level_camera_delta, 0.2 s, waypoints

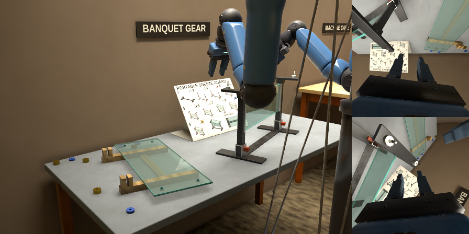R 327 149 1340, -70 70 11, -70 -67 -25, 35. L 156 147 1247, -15 86 48, -94 2 -33, 36. Base. Camera 532, -1 25 97, 100 2 0

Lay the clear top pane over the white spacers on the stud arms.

R497499495501500499500 L496500495500501499500 B482532517
